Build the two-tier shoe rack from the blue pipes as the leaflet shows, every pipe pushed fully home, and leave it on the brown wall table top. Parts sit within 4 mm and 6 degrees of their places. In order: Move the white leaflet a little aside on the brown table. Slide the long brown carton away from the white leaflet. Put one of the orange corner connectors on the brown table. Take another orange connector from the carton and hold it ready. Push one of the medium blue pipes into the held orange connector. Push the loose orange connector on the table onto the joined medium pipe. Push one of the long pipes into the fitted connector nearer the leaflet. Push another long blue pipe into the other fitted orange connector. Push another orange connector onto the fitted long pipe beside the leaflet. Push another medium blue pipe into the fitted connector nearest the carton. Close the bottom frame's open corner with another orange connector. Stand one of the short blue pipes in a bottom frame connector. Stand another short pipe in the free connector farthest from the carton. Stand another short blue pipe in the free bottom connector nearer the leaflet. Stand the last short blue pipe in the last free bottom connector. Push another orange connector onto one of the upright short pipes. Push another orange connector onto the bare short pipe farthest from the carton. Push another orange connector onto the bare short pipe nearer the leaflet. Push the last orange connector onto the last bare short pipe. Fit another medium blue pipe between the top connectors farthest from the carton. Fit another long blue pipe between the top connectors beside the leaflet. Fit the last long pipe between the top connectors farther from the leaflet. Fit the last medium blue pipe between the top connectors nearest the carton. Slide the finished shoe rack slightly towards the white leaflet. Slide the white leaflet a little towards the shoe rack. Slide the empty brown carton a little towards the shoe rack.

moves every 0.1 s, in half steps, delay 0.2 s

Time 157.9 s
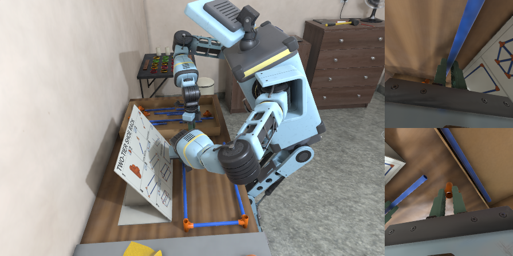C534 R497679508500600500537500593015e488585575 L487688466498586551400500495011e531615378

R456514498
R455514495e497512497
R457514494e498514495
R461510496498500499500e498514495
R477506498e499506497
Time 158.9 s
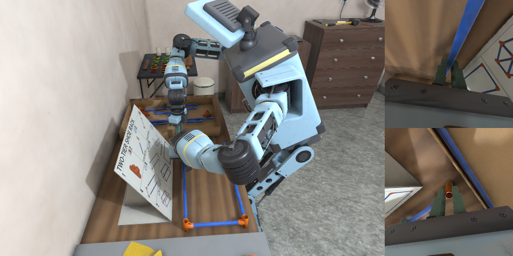C534 R482683508501600499538500593015e487589575 L487688466498586551400500495011e531615378

R505500487
R503500486502502501500
R504500491
R502500494
R504500495
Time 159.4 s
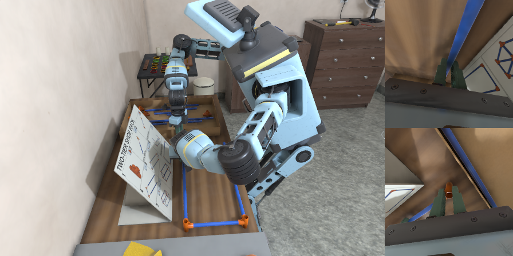C534 R482683505500600501538499592015e487589572 L487688466498586551400500495011e531615378

hold
R504500500
R504500501
R504500501500502500500
R504500500500512500500 L498500499500498500500
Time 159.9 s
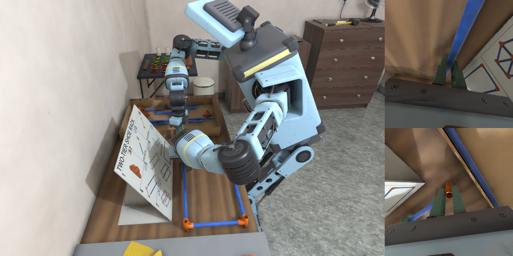C534 R483683505500600501539499592015e487589572 L488688466498586551400500495011e531615378

R504500500500524500500
R505500498501530498500
R505500498501532498500
R505500498500530500500
R503500497500526500500
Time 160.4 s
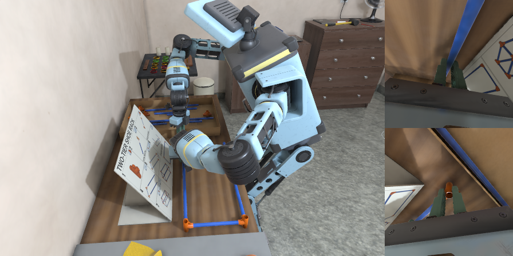C534 R484683504501600501555499583015e488589571 L487688466498586551400501495011e531615378

R501500496500514500500
R501500496
hold
hold
hold
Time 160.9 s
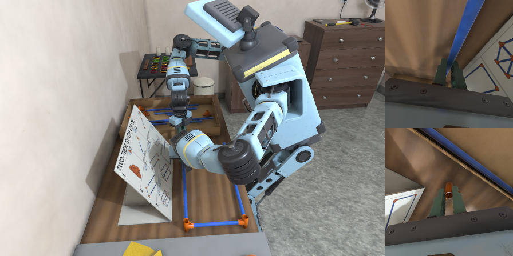C534 R485683504500600501567499574015e488589570 L487688466498586551400500495011e531615378

R500500496500502500500
R498500493
R501500492
R501500492
R500500494
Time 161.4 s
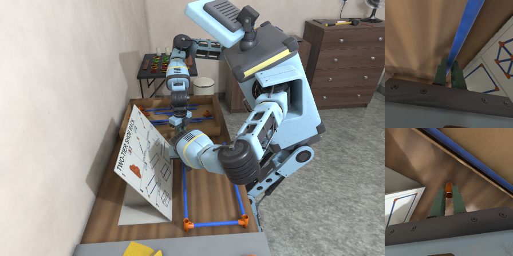C534 R485683503500600501568499574015e488589569 L487688466498586551400500495011e531615378

R500500496
R500500494
hold
R501502496 L501502503
R501506496 L500506504500500500500
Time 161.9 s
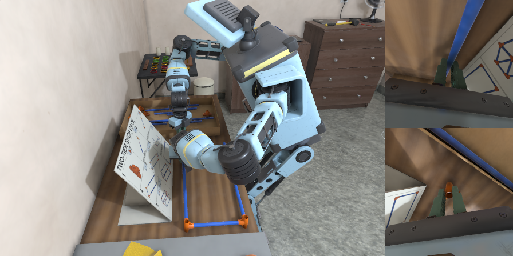C534 R485683501500600502568499574015e488589568 L487688465498586551400500494011e531615378

R501508496 L500506504498500499500
R500508496 L501506503
hold
hold
R500504496 L501502503
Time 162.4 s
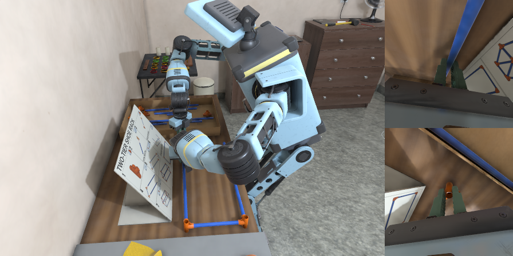C534 R485684501500600502568499574015e488590568 L487689465498586550400500495011e531615378

R500502496498500499510 L502502501498500499511
R500500496498500499508
L500500500
hold
R500498500 L500496500
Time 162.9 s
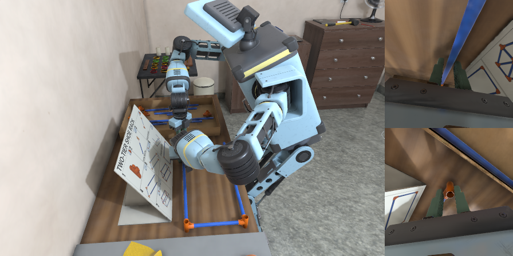C534 R485684501501600501568499574023e488590567 L488689465498587550400501495022e531615378

R500484500 L500482500
R500468500 L501466498
R500458500 L500454500
R502456501 L499452502
R502458501e506468511 L499454502
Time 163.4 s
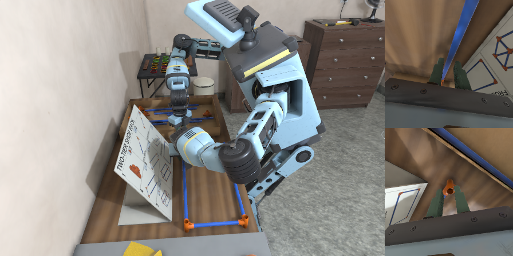C534 R485678501500600501568499574023e488587569 L488682465498587550400500495022e532613378

R497464501 L499460502
R498478499 L499474502
R500494500
hold
hold
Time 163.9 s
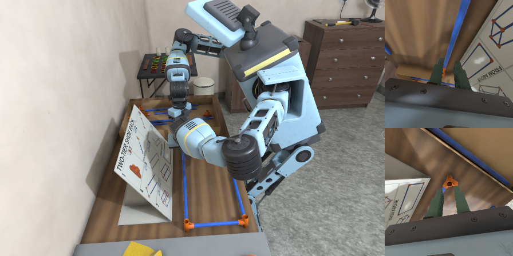C534 R485670501501600501568499574023e489582570 L488674466498587549400501495022e532610377

hold
B501496500
B502492500
B502487500
B503483500
B504479501
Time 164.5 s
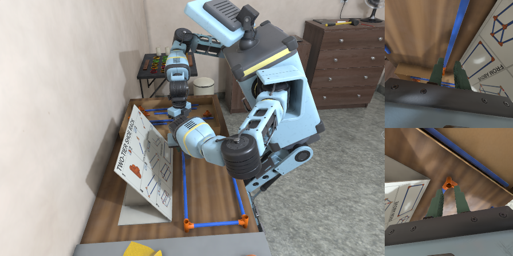C534 R484670504501600501568499574023e488582573 L487674469498587550400501495022e532610380

B505476501
B506473501
B506470500
B507468500
B507466501
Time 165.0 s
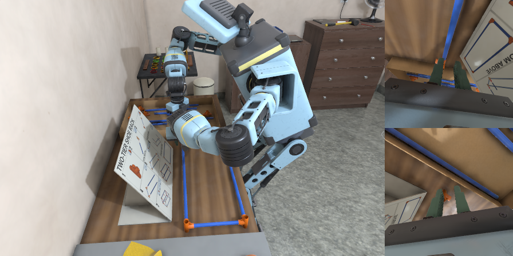C534 R481670518501600501567499574023e485582587 L484674482498587550400501494022e529610394

B507465501
B507463501
B508463501
B508463501
B508463501
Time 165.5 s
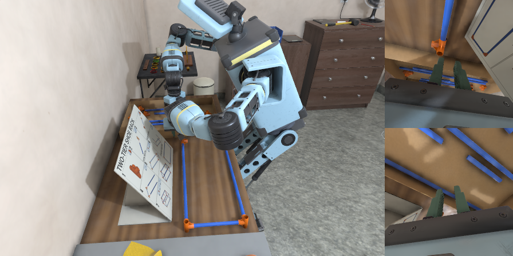C534 R476670537501600501567499574023e480582606 L479674502497587549400500494022e524610413

B507464501
L500500500 B507466501
B507468500
B506470500
B505473501
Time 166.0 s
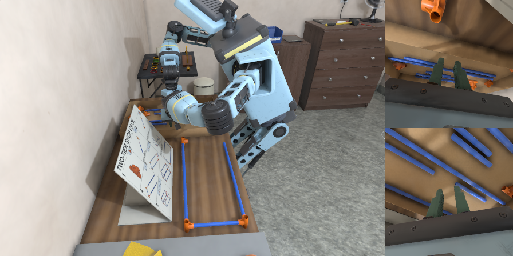C534 R472670556501600501567499574023e475582625 L474674521497587549400500494022e520610432

B505476501
B504480500
B503484500
B503487500
B502491500
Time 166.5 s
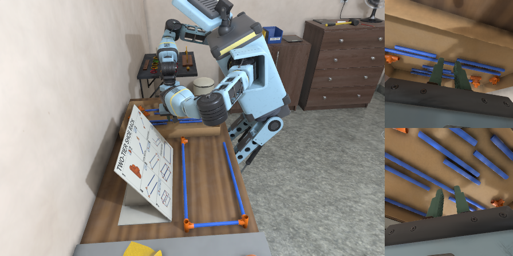C534 R469670568501600501567499574023e472582637 L471674533497587549400501494022e517610445

hold
hold
hold
hold
hold
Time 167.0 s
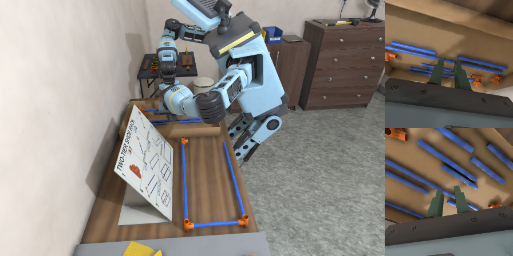C534 R468670570501600501567499574023e471582640 L471674535497587550400500494022e517610447

hold
hold
R501498503 L499500504499496497497
R505486521 L491502524492480482500
R509472544 L479502548484462468500
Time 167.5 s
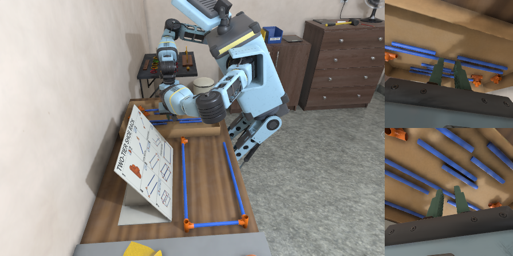C534 R468670571501600501567499574023e471582640 L471674535497587549400501492019e516610447

R513462565 L474502563479450460500
R516454575 L474502567477442459500
R519450578 L473502569475440460500e411484590
R520452576 L473502569471440463500
R514462563e526472566 L473502569468440466500
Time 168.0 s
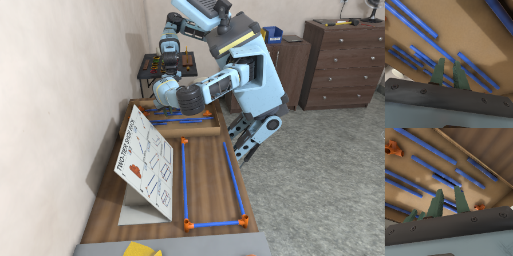C534 R472659588500600501567499574023e475573658 L464675552511594533421528446019e493608466

R510472547e522478543 L474502567467438468500
R506484524 L472500566466438472500
L472500566463438473500
L474504567462440477500
L475508563462444481500
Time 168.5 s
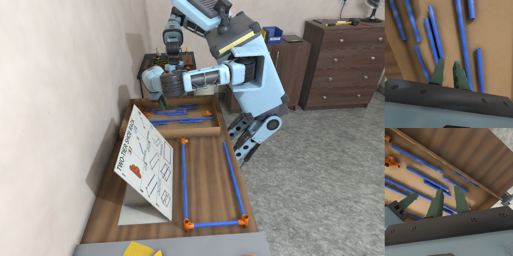C534 R475653598500600501567499574023e480568669 L457675570526596512474519405019e477605497

L484524541473462487500
L493538519487482495500
L497528503
R500500500 L498510499
hold
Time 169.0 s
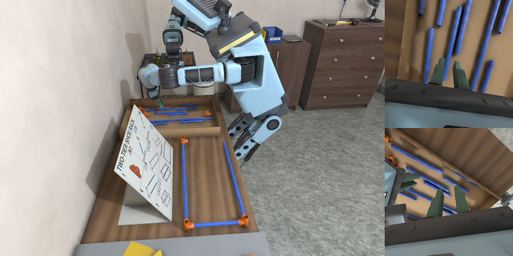C534 R474653598501600501567499574023e480568669 L453681580534594501505500400019e474608517

L500500500
L500504500
L502522501
L504542500
L504544501
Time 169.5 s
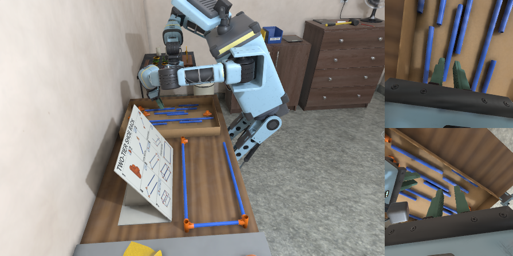C534 R474653598501600501567499574023e480568669 L453683580534594501504500400019e474610517

L502536501
L500530500
L500526500
L500516500
L500516500500498500481
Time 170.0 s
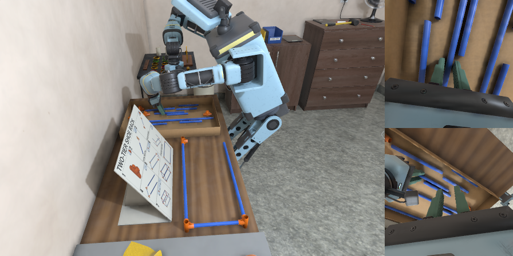C534 R474653598501600501567499574023e480568669 L454692580534594501504500400019e475615518

hold
L501516498500500500500
hold
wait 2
L501496498
L501474498
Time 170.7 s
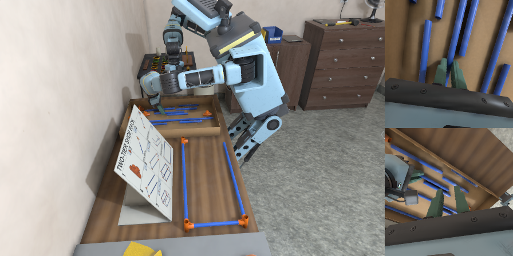C534 R475653598501600501567499574023e480569669 L454692580534594502505500400011e475615518

L500454500
L502448501
L500446500
L500444500e498462495
L500446500
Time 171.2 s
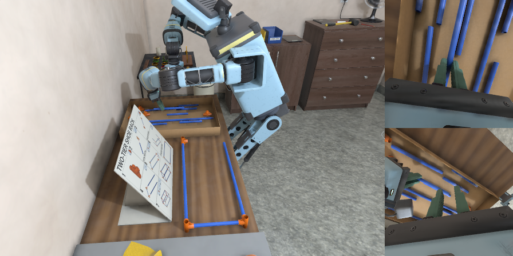C534 R475653598501600501567499574023e480568669 L454681580534594502505500400011e474609516

L500452500
L500472500
hold
hold
hold
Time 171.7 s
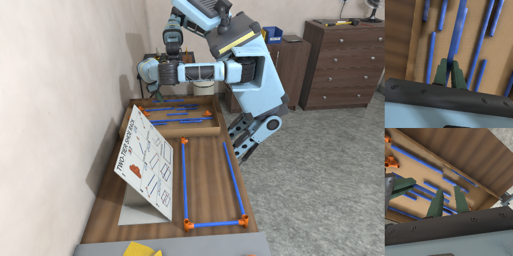C534 R474653598501600501567499574023e480568669 L454671580534594502505500400011e474602515

hold
B499502500
B496506500
B493510500
B491514499
L503498499 B489517499
B486520499
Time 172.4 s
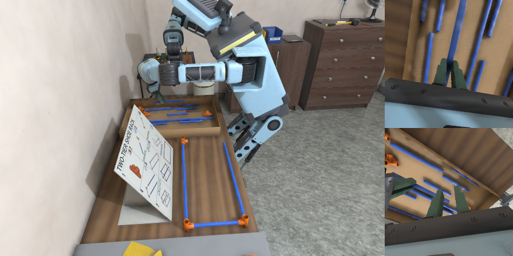C534 R477653595501600501567499574023e483568665 L456672577534594502505500400011e477602511

B484524500
B482527499
B480530499
B478532499
B477534499
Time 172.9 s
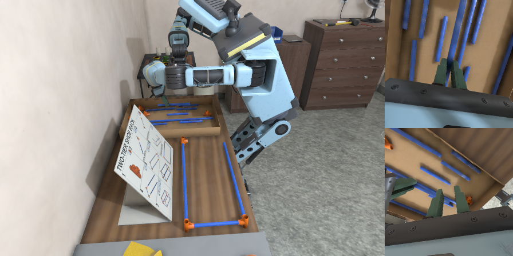C534 R486653583501600501567499574023e493568652 L465671565534594502504500400011e486602498

B477535499
B476536499
B475537499
B475538498
B475538498
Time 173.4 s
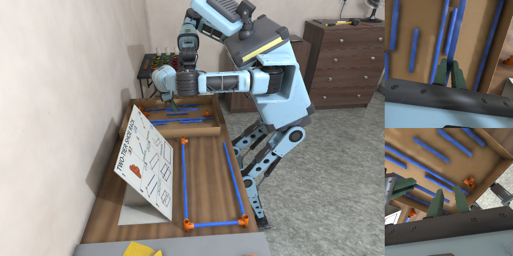C534 R499653565501600501568499574023e507568633 L479671547534594501504500400011e500602479

B475537499
B476536499
B477534499
B478532499
B479531499
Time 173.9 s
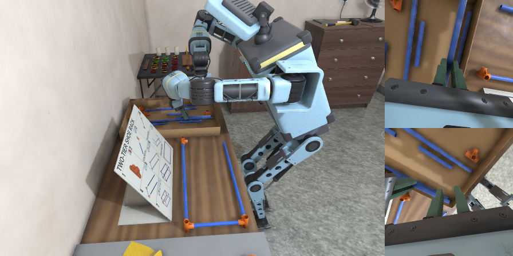C534 R514653545501600501568499573023e522568614 L493671527534594501503500400011e514602460

B481529499
B483526499
B485522499
B487519499
B490515500
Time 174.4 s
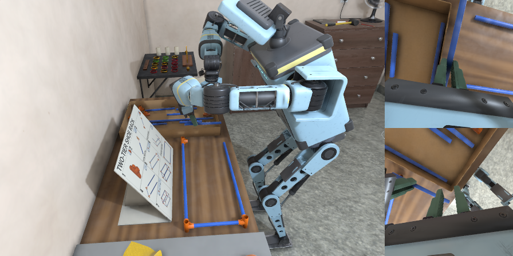C534 R525653530501600501568499573023e532568600 L504671512534594501503500400011e524602445

B492512500
B495508500
B497504500
hold
hold
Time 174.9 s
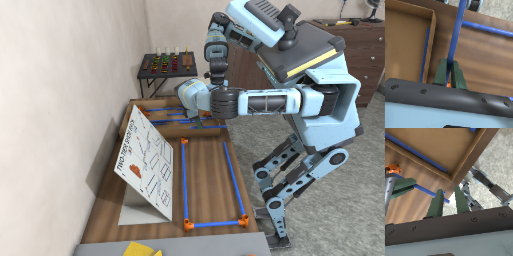C534 R530653523501600501568499573023e537568594 L509671505534594501503500400011e528602439

hold
hold
R500494500 L501500498502504501500
R500470500 L506504500508526507500
R500442500 L513506501512550513500
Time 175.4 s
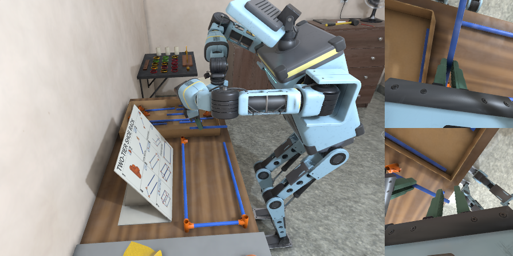C534 R530653523501600501568499573023e537568594 L509671505534594501503500400011e528602439

R500416500 L514508497516560515500
R500402500e530456512 L514508497516564515500
R501398498e524468511 L516508498513566516500
R501396498e513488511 L516508498511566515500
R494398498e502500505 L516508498508566514500
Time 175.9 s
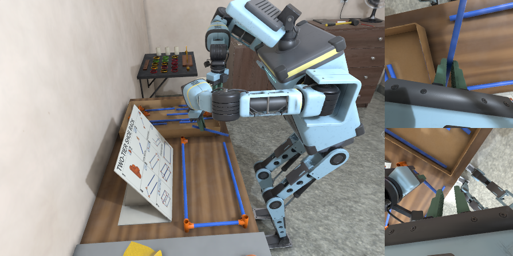C534 R530632523500600501568499573023e543560598 L513673505522598499453510412011e528602435

R483404493e501492492 L513508499506566513500
R460418480 L513508499505566515500
R439434468500498500500 L514508497503568514500
R422460459 L514508497501568513500
R410484455 L514508497498566512500
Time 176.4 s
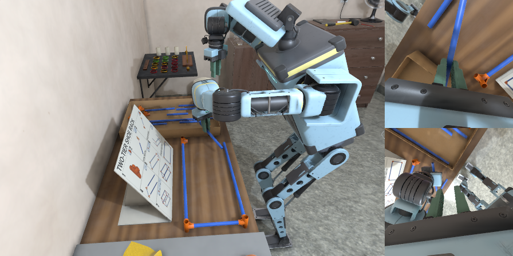C534 R524607520501600501568499573023e543557593 L517676504507600497409505459011e529601433

R407498453e476512424 L516506498496566511500
R407506453499498502500e480514419 L515506499496568511500
R409516454 L515508499493568512500e500484506
R413532458 L516506498489566511500e499480513
R431560467 L514506497487566512500e500480517
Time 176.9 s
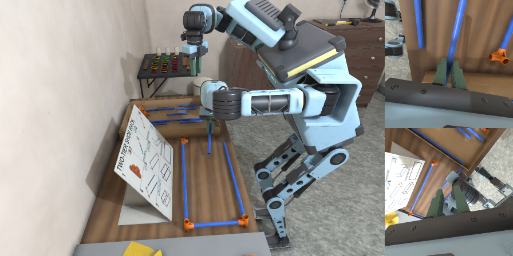C534 R500603508501600501567499574023e536561572 L521678504492600495403493523011e529599434

R451586477 L515508499485566511500
R473598487 L515506499485566511500
R489604496 L516510498482564508500
R496606500 L515514499479564509500
R498604499 L513520499479560509500
